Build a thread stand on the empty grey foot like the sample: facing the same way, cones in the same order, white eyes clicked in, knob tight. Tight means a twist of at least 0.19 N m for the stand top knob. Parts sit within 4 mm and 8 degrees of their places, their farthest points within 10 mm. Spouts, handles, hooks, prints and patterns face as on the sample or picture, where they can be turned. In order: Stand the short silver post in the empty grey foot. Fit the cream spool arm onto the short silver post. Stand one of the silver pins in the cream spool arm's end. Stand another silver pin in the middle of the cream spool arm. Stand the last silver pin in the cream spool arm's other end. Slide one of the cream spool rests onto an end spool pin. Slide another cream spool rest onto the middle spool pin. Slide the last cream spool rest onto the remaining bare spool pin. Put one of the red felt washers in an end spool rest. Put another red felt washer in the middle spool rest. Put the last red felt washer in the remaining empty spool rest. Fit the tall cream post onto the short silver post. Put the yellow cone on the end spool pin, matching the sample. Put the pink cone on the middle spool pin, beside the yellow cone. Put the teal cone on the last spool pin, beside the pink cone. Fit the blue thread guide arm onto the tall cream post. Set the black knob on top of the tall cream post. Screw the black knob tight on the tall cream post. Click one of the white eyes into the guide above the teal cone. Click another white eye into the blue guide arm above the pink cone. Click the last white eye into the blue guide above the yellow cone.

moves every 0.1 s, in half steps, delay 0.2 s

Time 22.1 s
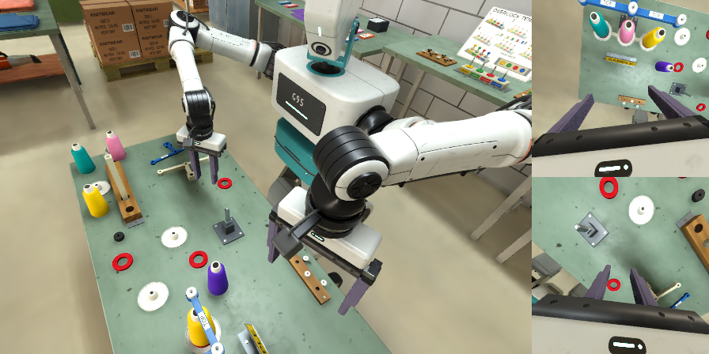C544 R463665413500600500403500524046e444578485 L525617306500600500421500562128e597550328

R464526554502462501500
R465526553502462501500
R465530553500462500500
R468534551500462500500
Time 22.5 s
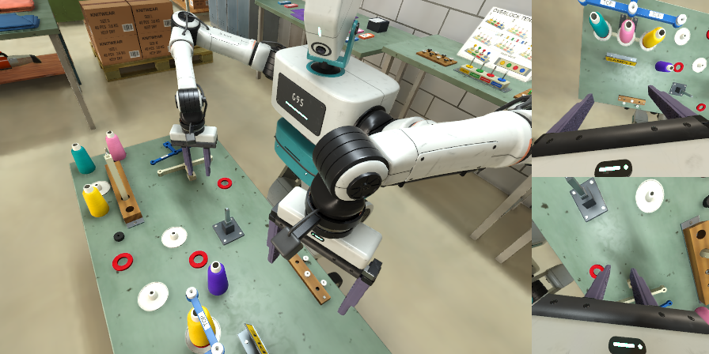C544 R455670425500600500400500495046e443582498 L525617306500600500421500562128e597550328

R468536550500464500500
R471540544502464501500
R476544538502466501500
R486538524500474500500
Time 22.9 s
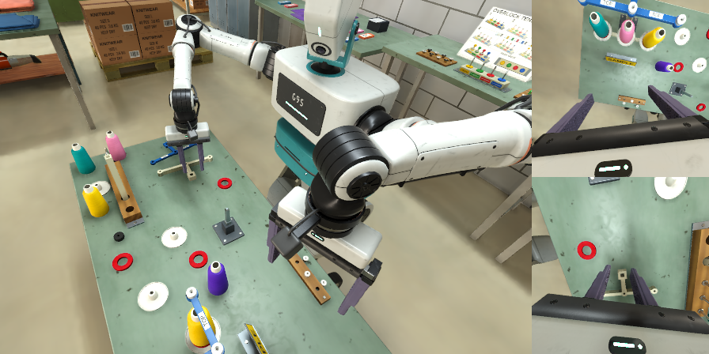C544 R447678436500600500405500468046e444588508 L525617306500600500421500562128e597550328

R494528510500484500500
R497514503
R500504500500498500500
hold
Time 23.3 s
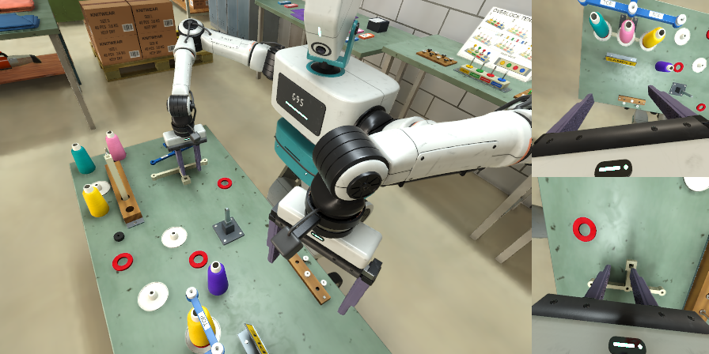C544 R445685440500600500412500452046e444591510 L525617306500600500421500562128e597550328

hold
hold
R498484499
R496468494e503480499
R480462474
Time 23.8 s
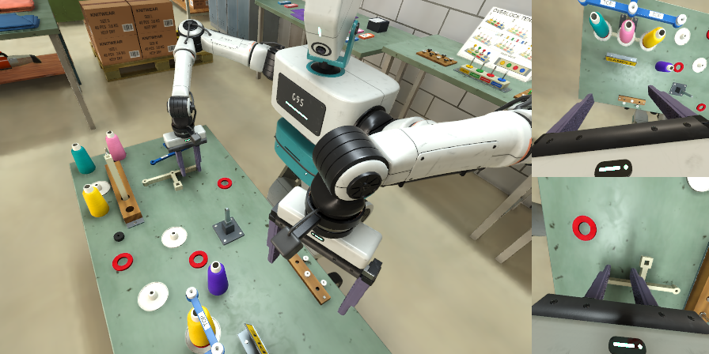C544 R445685440500600500413500451046e445591511 L525617306500600500421500562128e597550328

R464470452
R459500444
R461530449
R475536468
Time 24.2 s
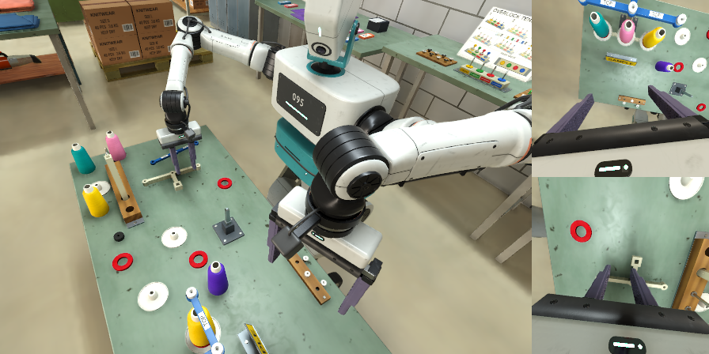C544 R439678433500600500413500452046e443588503 L525617306500600500421500562128e597550328

R490530487
R498516499
R499506502499500502500
R500500500
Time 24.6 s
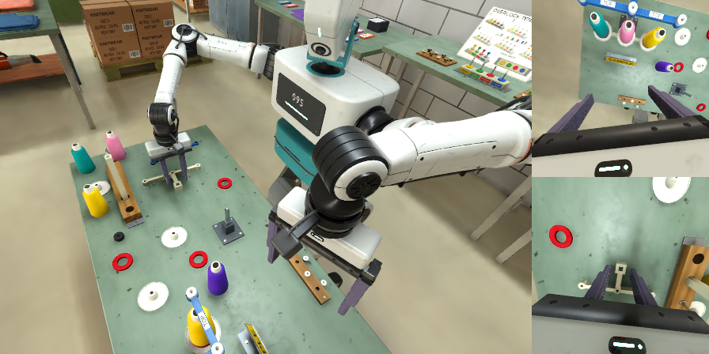C544 R435685427501600501413501451046e441591497 L525617306500600500421500562128e597550328

hold
hold
hold
R499516502
R499530502
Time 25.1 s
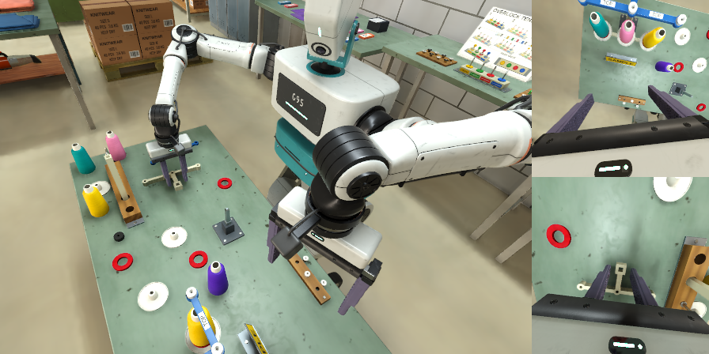C544 R435685427500600500413500451046e441591497 L525617306500600500421500562128e597550328

R500534500
R500526500
R500516500
hold
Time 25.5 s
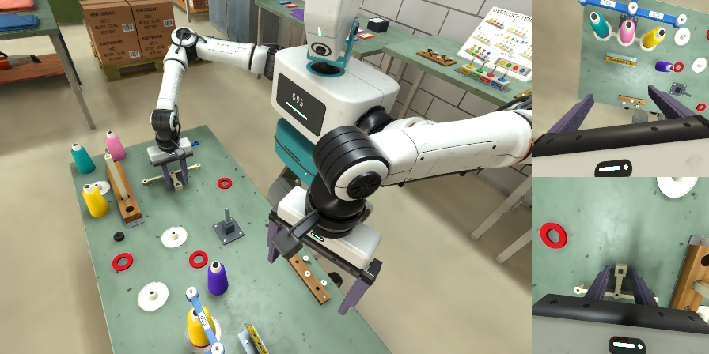C544 R435691427500600500413500451046e441594496 L525617306500600500421500562128e597550328

hold
R500500500500500500460
R500500500500500500460
R500500500500500500460
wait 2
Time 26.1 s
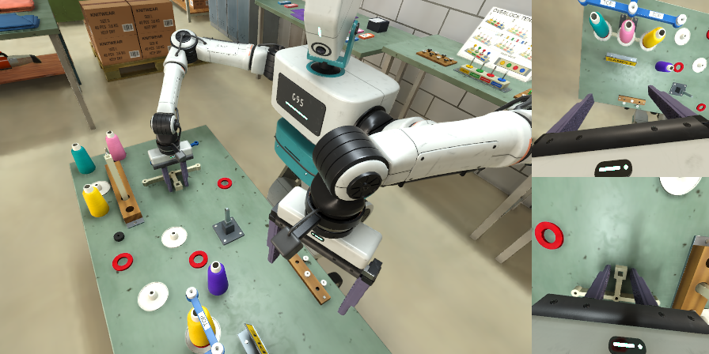C544 R435692428500600500413500451046e441595496 L525617306500600500421500562128e597550328

R500498500500500500473
hold
hold
R500500500
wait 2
R501484498500506500500e501488503
R504466495500514500500e503476503
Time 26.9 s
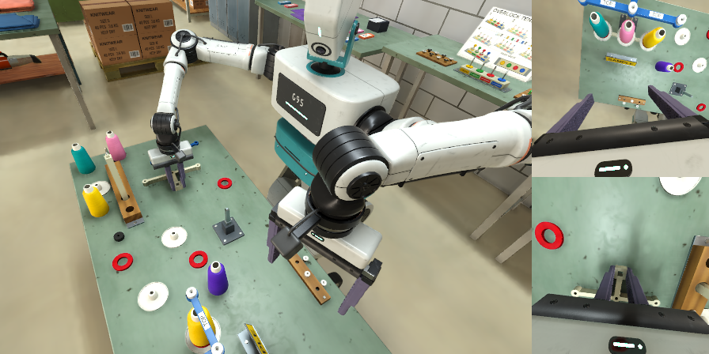C544 R435692428500600500413500451026e441595496 L525617306500600500421500562128e597550328

R514452488500524500500
R524448478500532500500
R530448469500536500500
R538454466500536500500
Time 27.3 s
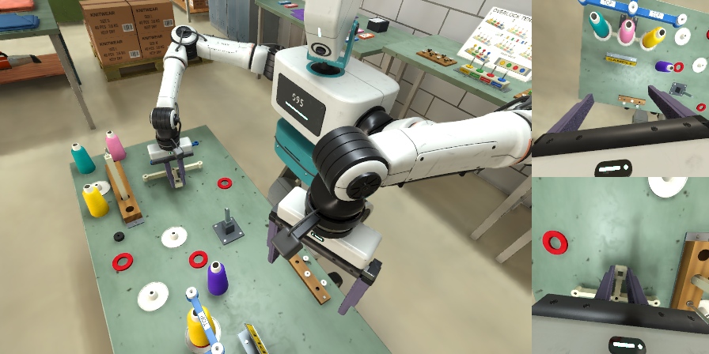C544 R437685426500600499407500464026e442589496 L525617306500600500421500562128e597551328

R540460462502536501500
R543464459503538499500
R544466458500538500500
R544468458500538500500
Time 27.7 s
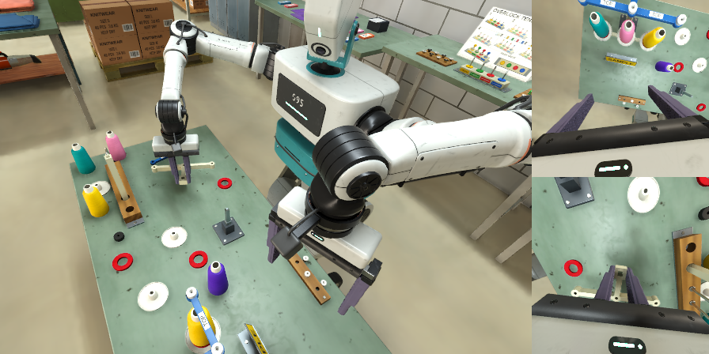C544 R445675418500600500400500491026e442584488 L525617306500600500421500562128e597551328

R544470458500536500500e508472456
R544472458500536500500
R546472458500538500500
R546472457500538500500
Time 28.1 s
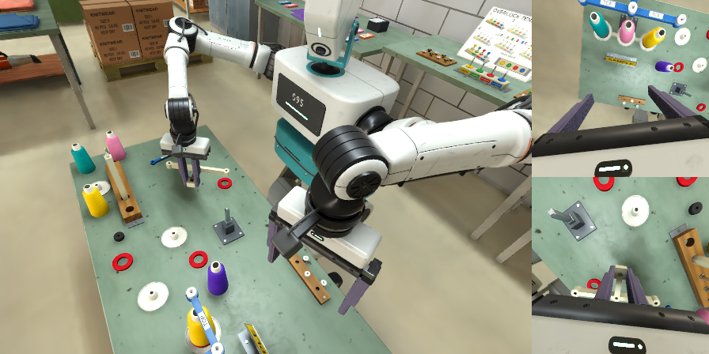C544 R455668409500600500402499520026e444579478 L525616306500600500421500562128e597550328

R546474457500536500500
R545476456500536500500
R545476456499538497500
R546480457499538497500
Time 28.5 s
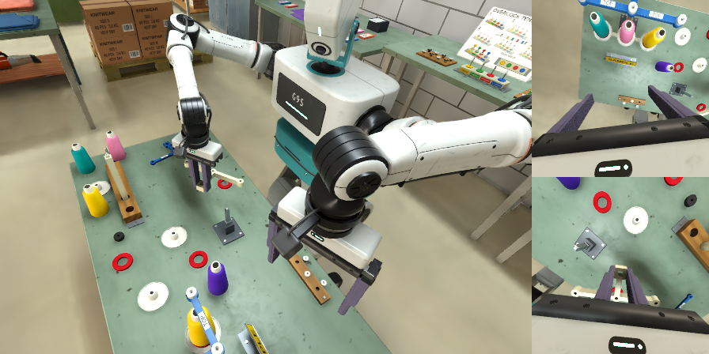C544 R465663399499600500412499547026e447575468 L525617306500600500421500562128e597550328

R547482455500538500500
R549486455500536500500e531480446
R546496457500536500500
R542506461500534500500
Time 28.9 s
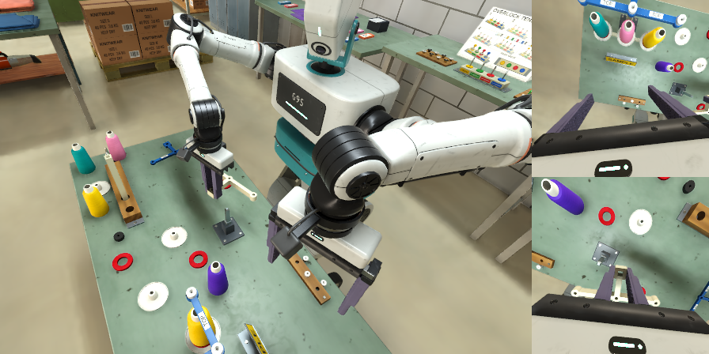C544 R475658389500600500429500570026e453571457 L525617306500600500421500562128e597550328

R528516475500524500500
R511520489500514500500
R502514496
R500504500499502497500
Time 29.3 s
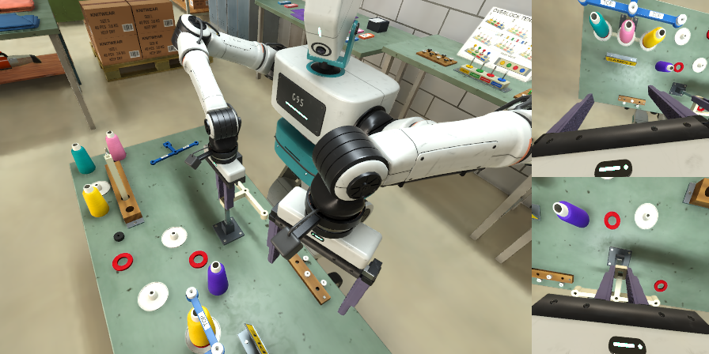C544 R483661382499600500446499584026e457571449 L525617306500600500421500562128e597550328

hold
R500498500500500500500
hold
hold
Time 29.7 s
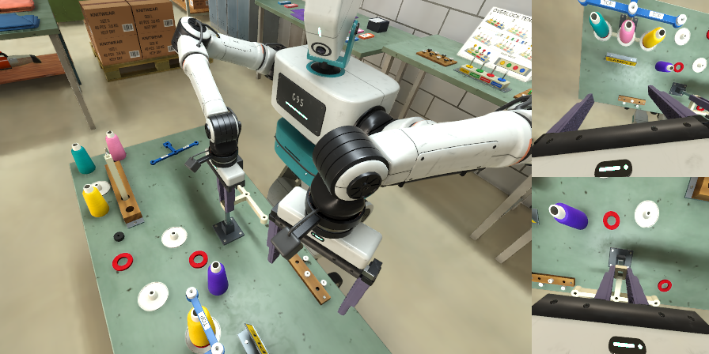C544 R483662382500600500447500585026e457572449 L525617306500600500421500562128e597550328

hold
R500506500
R500512500501500498500
R500514500
